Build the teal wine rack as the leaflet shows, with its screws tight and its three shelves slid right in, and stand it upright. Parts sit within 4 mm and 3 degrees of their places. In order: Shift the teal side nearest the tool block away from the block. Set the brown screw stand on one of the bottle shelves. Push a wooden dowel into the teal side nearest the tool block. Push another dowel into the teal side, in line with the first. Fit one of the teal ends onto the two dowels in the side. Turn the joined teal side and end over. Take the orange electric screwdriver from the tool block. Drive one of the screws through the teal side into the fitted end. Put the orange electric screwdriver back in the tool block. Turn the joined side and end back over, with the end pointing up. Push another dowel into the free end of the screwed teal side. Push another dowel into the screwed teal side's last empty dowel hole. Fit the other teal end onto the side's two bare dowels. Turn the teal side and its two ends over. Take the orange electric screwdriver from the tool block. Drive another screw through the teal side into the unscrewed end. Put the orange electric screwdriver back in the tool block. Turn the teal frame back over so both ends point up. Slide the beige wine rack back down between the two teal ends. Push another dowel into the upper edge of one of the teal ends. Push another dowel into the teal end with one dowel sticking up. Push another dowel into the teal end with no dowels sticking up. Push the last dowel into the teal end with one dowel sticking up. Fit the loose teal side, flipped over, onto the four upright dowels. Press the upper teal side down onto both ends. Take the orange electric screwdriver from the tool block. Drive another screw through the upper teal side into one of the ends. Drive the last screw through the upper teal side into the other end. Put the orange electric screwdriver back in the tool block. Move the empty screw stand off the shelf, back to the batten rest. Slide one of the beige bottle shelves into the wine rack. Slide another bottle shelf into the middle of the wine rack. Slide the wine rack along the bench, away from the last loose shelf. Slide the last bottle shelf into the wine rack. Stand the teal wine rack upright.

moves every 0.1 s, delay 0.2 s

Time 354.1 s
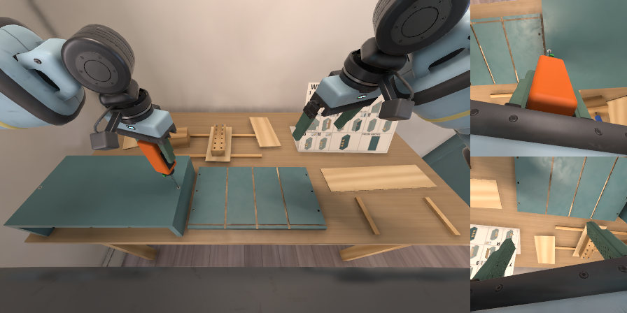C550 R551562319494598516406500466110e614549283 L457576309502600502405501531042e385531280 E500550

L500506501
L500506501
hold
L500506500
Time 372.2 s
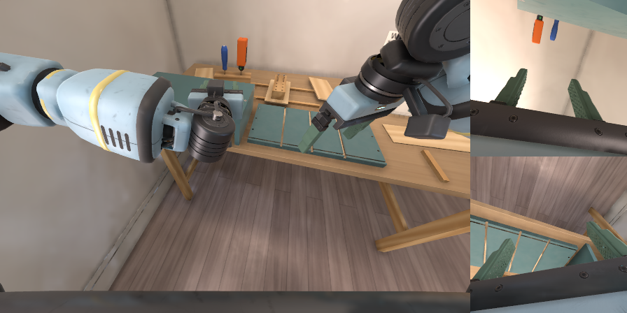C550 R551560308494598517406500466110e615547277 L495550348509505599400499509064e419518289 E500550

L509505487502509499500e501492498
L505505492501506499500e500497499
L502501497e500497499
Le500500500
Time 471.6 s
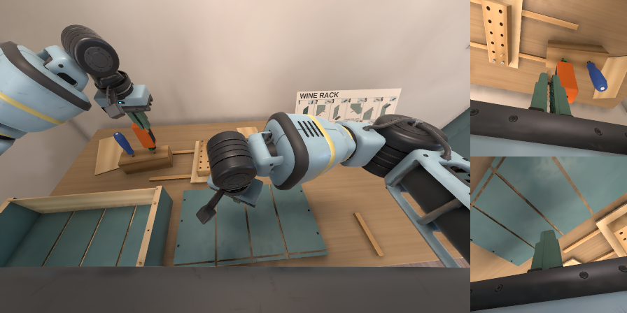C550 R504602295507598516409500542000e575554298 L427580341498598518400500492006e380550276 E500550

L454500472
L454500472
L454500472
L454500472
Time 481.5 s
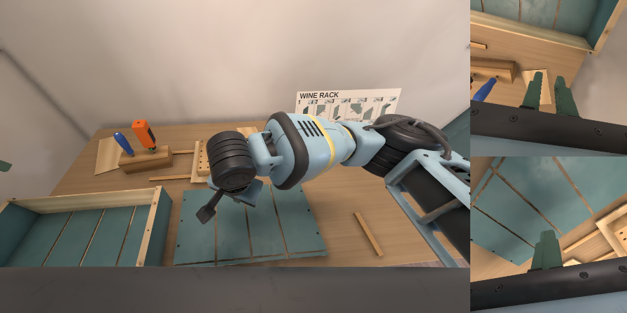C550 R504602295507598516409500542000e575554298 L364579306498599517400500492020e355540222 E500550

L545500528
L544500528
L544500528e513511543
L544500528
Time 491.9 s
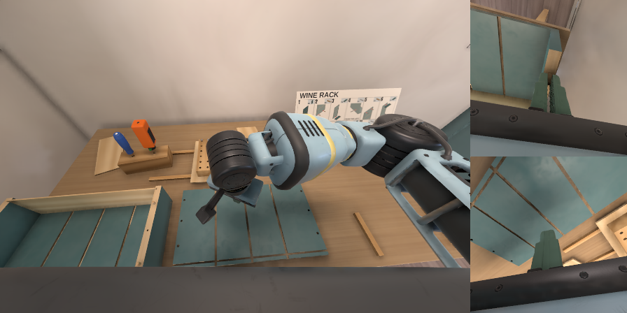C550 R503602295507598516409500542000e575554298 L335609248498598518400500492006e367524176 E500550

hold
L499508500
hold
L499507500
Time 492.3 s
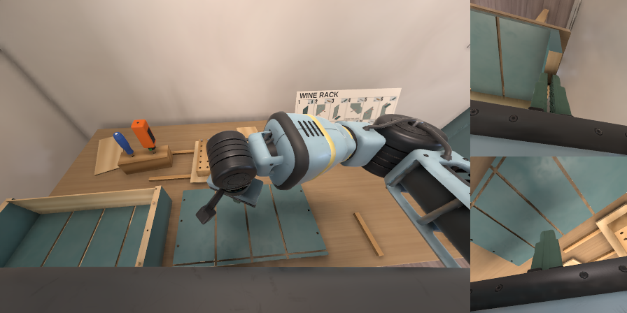C550 R503602295507598516409500542000e575554298 L335610248498598518400500492006e367524176 E500550

L499500500
L499496500
L499495500
hold
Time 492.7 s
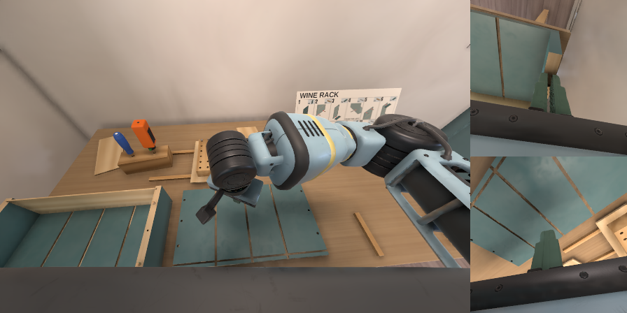C550 R504602295507598516409500542000e576554298 L336610248499598517400500492006e368524176 E500550

hold
L501499500
L501500500500500500500
hold
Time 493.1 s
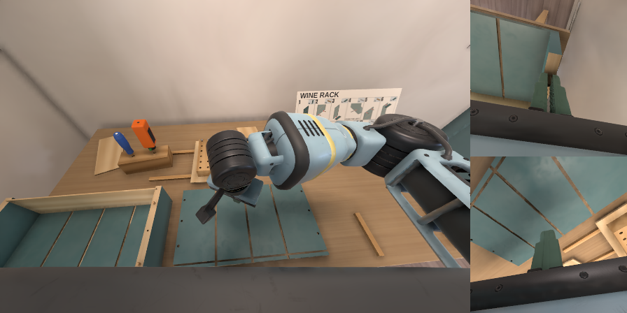C550 R504602295507598516409500542000e576553298 L335610248499598517400500492006e368524176 E500550

hold
L501499500500500500510
L500498500
L500496500
L499497500
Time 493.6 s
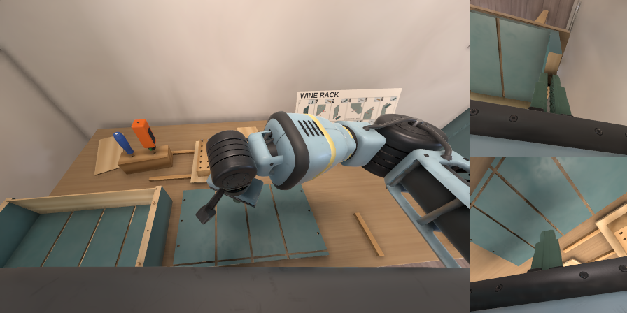C550 R504602295507598516409500542000e575554298 L335610248499599517400500492016e368523176 E500550

hold
L500500500
L501499500500500500497
L500493500
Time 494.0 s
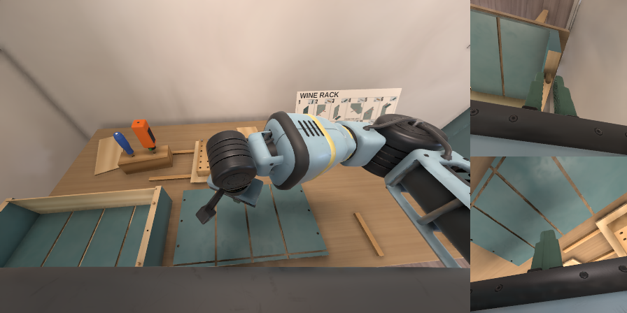C550 R504602295507598516409500542000e575554298 L335609248499598517400500492016e368523176 E500550

L500487500
L500489500
L500495500
hold
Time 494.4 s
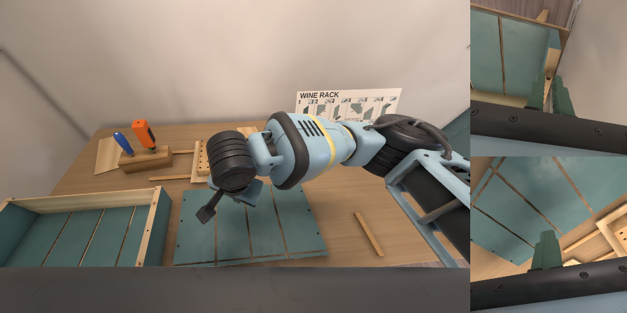C550 R504602295507598516409500542000e575554298 L335606248498598517400500492013e368522175 E500550

L500500500500500500495
L500500500
L500499500500500500494
L500500500
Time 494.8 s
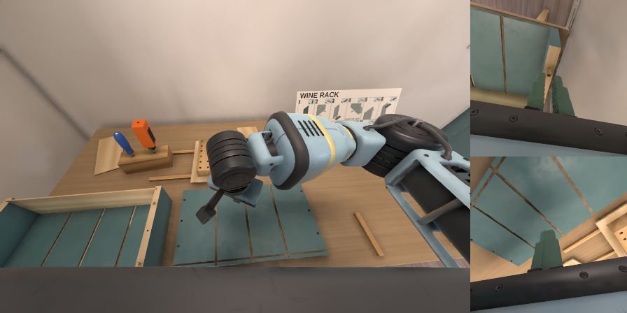C550 R504602295507598516409500542000e575554298 L335605248499598517400500492006e369522175 E500550

L500501500
L500506500
L500512500
L500516500
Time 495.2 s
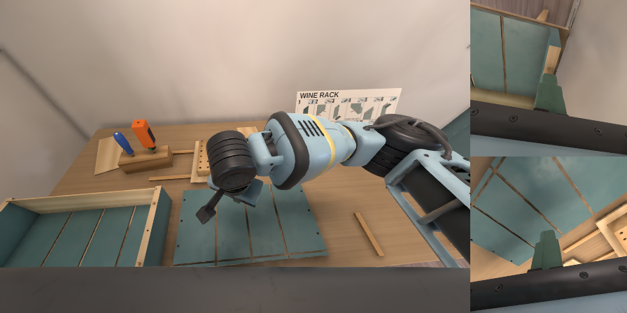C550 R504602295507598516409500542000e575554298 L335605248498598517400500492000e369522175 E500550

L500518500
L500523500
L500525500
L500523500
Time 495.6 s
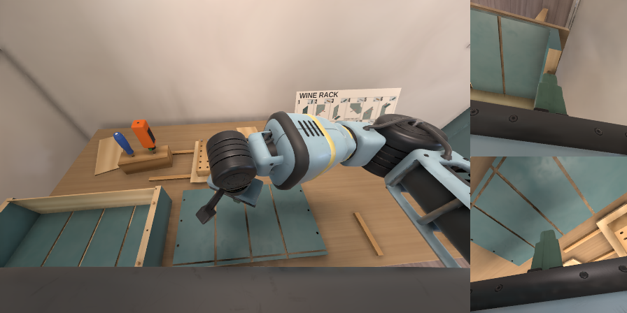C550 R503602295507598516409499542000e574554299 L334609248497598518400499491000e367523176 E500550

hold
hold
L500509500
L500497500e501501498
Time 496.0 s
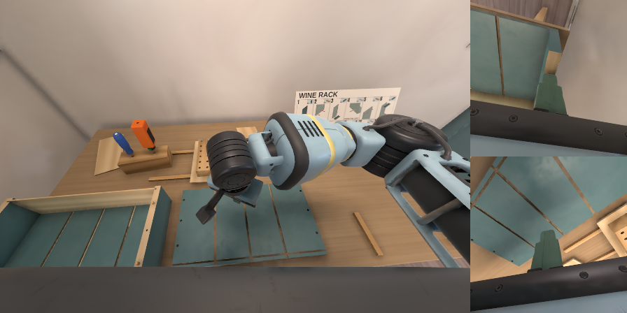C550 R503602295507598516409499542000e574554299 L334609248497598519400499491000e367523176 E500550

L499484500
L500475501
L502481500
hold
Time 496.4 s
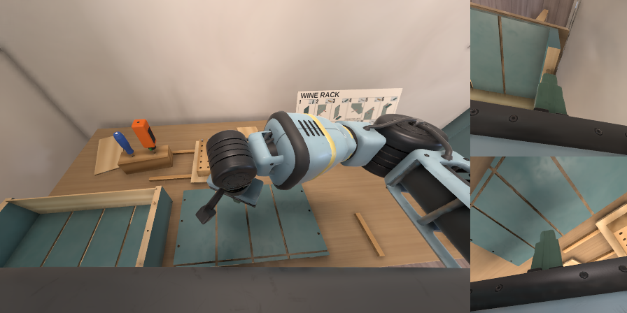C550 R504602295507598516409500542000e576553298 L335604248499598517400500492000e369522174 E500550

L499500500
hold
hold
hold
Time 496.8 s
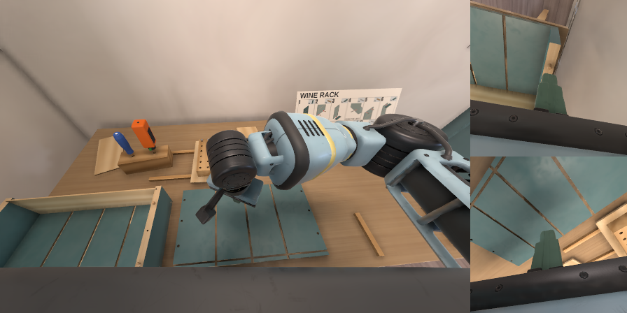C550 R504602295507598516409500542000e576553298 L335602248499598517400500492000e370521174 E500550

B497500496
B489501484
B478503466
B467506450
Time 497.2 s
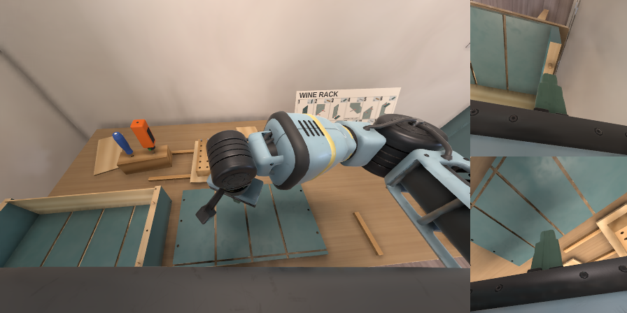C550 R504602295507599516409500542000e575553297 L335602248499599517400500492000e369521173 E500550

B459507440
B455507434
B456507434
B460507439
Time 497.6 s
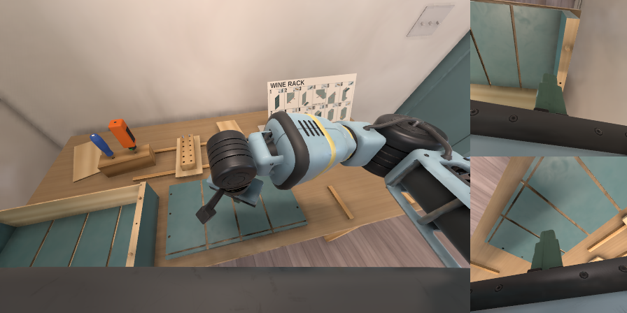C550 R504602295507598516409500542000e575554298 L335602248499598517400500492000e369521174 E500550

B466506449
B476504463
B488502481
hold
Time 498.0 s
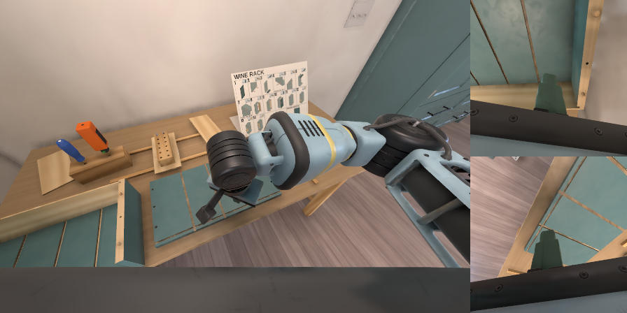C550 R504602295507598516409500542000e576554299 L335602248499598517400500492000e370521175 E500550

hold
hold
hold
hold
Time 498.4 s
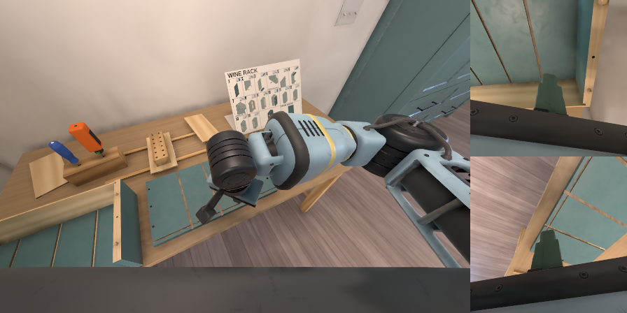C550 R504602295507598516409500542000e575553298 L335602248499599517400500492000e369521174 E500550

hold
hold
R500500500500500500517 L500500500500500500518
hold
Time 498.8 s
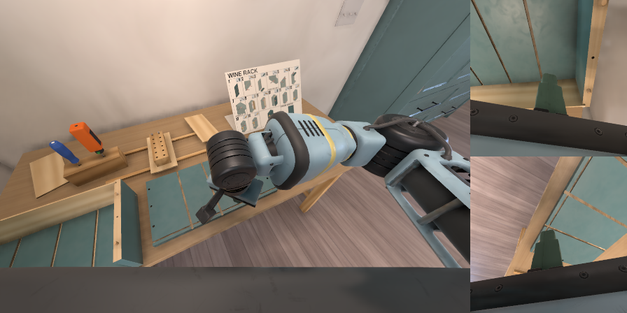C550 R504602295507598516409500542000e575553298 L335602248499598517400500492000e369521174 E500550

hold
hold
R500500500500500500521 L500500500500500500522
hold
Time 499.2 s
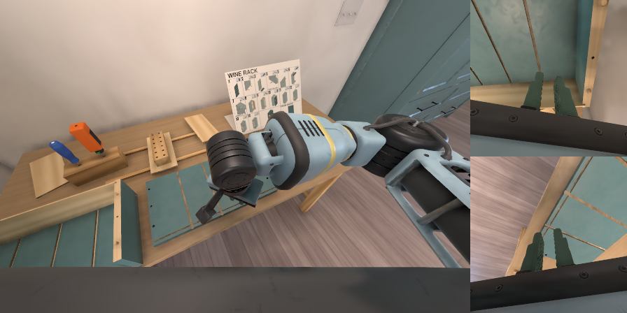C550 R504602295507598516409500542017e575553298 L335602248499598517400500492018e369521174 E500550

hold
hold
R500500500500500500521 L500500500500500500521
hold
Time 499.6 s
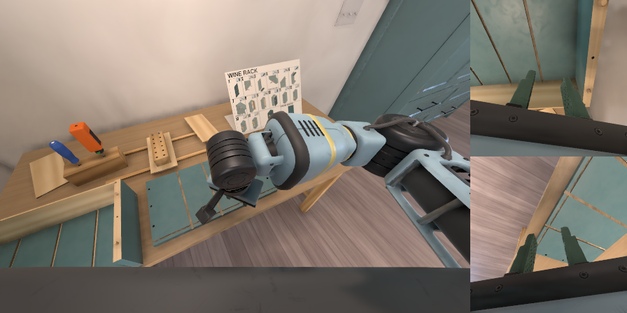C550 R504602295507598516409500542038e575553298 L335602248499598517400500492040e369521174 E500550

hold
hold
R500500500500500500520 L500500500500500500522
hold
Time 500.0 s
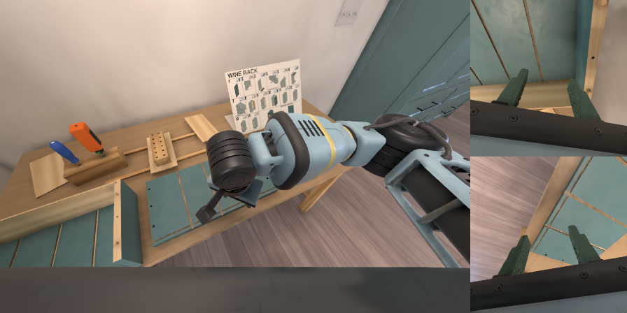C550 R504602295507598516409500542059e575553298 L335602248499598517400500492061e369521174 E500550

hold
hold
R500500500500500500521 L500500500500500500521
hold
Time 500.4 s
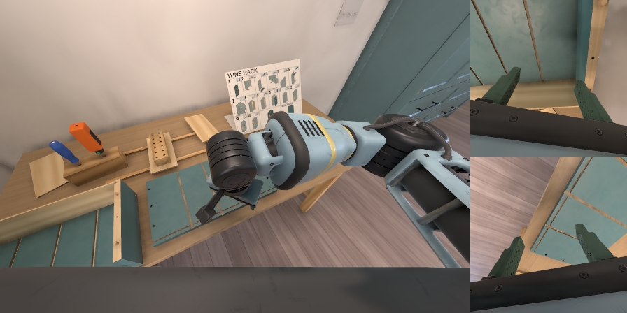C550 R504602295507598516409500542079e575553298 L335602248499598517400500492083e369521174 E500550

hold
hold
R500501501500500500509 L501500501500500500506
R498501501500502501500 L505500504499501500500
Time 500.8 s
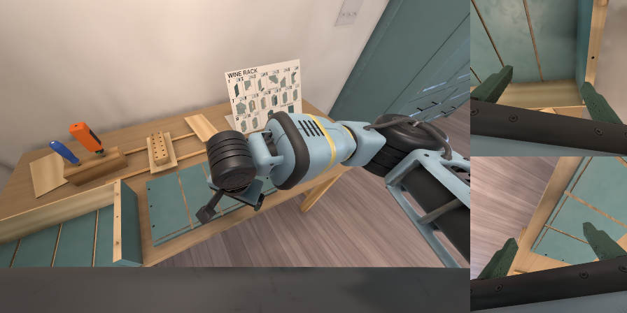C550 R504602295507598516409500542100e575553298 L335602248499598517400500492104e369521174 E500550

R496502501501506502500 L512500509499503500500
R492505502502511505500 L523500518498506500500
R488508504502515507500 L532500526497509500500
R485509505502519509500 L539500531496511500500
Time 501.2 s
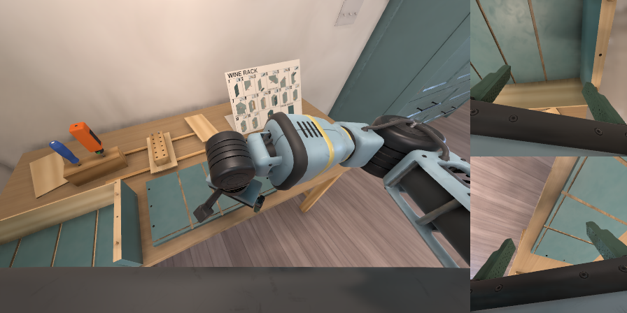C550 R502603296505598517413496550109e575555298 L341602252499599516400500496110e368521176 E500550

R483509506502522510500 L541500532496511500500
R482510506502523511500 L542500533497511500500e485511528
R482510505502523511500 L542500533497511500500
R484509504502520511500 L542500533497511500500
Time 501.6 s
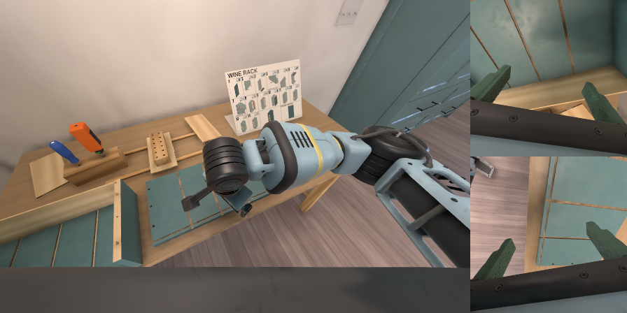C550 R496607298498598519431485571109e573560297 L355602263501599511401500510110e364521184 E500550

R487507504501517509500 L542501532496511499500
R492504503500511506500e498505499 L542500532496512499500
R496502502500505503500 L542500533497512499500
R499501501 L543500533497511499500
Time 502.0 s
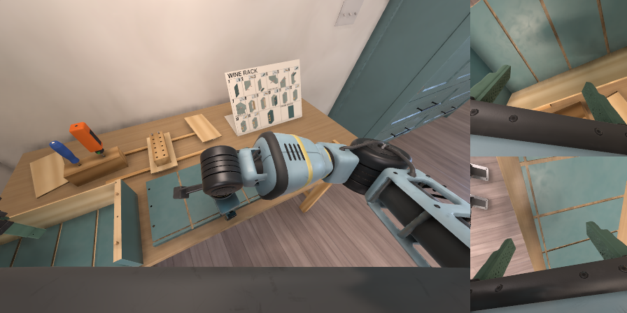C550 R489610300489597523457475587109e571566296 L376602279503600504404501529110e356530203 E500550

L543500533496511499500
L542500533496511499500
L542501533497511499500
L542501532497511498500
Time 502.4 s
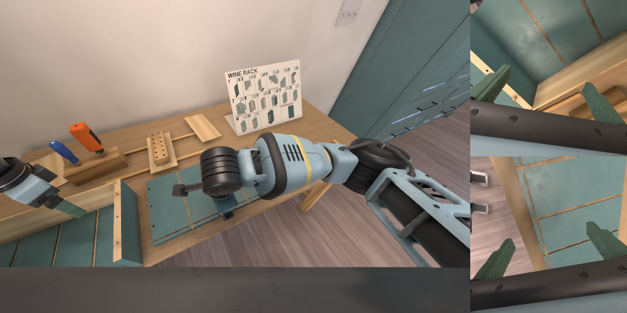C550 R489610300489597523459474587109e571566296 L394602293504600498411505544110e355544226 E500550

L542500532497512498500e518523555
L542499533497512498500e522519553
L543499533498511498500
L543501532497511498500
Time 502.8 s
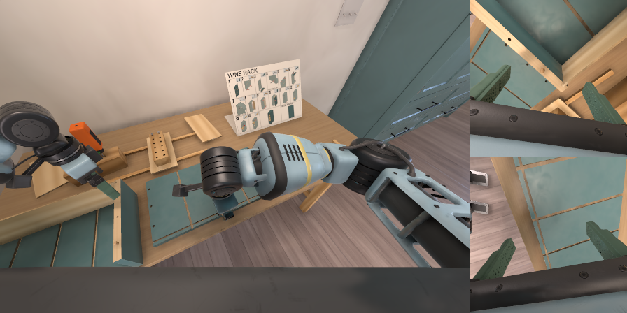C550 R489610300489597523458474587109e571566296 L412602307506600493420509559110e363556250 E500550

L542501532497511498500
L542500533498511498500
L542500532498511497500
L542500532498511497500e538495539
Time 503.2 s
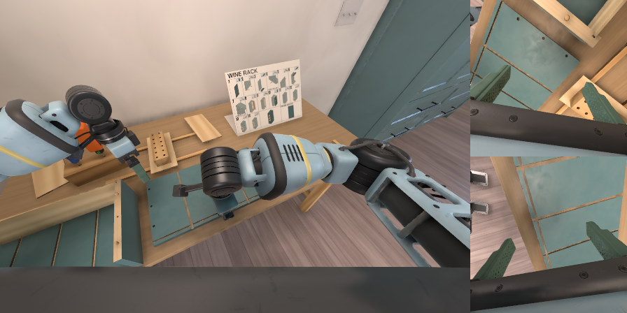C550 R489611300489597523458474587109e571566296 L431602321508599487431515571110e377562270 E500550

L542500532498511497500e539489536
L542499533498511497500e543491533
L541500532498511497500
L539503530498510497500
